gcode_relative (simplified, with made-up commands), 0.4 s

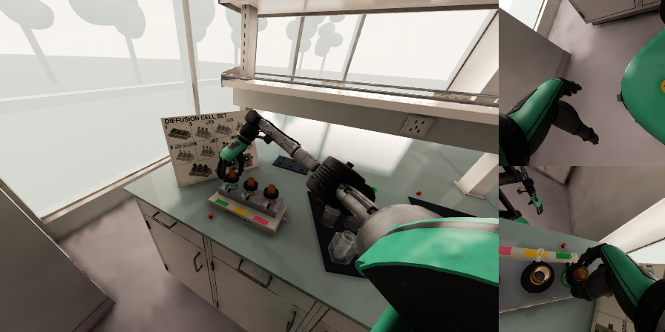R 582 -279 964, 0 -1 -100, 0 100 -1, 47, tips 15 15 125, 24 77 126, 7 76 126, -10 40 66, -22 39 59. L 131 313 418, -13 16 -98, -99 7 14, 96, tips 15 12 123, 21 -106 124, 4 -106 125, -13 -107 122, -28 -104 102. Base. Head -32 28. Camera 123 -48 1342, 70 -47 -54, -53 -85 5

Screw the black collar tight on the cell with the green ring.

T1 G91 G1 X0.0 Y0.6 Z-0.1 A0.2 B0.2 C-45.9 S29.1
T1 M100 (thumb) 2.9 26.6 -7.2
T1 M100 (index) -0.9 -13.2 -3.1
T1 M100 (middle) -0.7 -13.9 -4.4
T1 M100 (ring) 0.1 0.2 -4.4
T1 M100 (little) 1.0 -0.1 -3.5
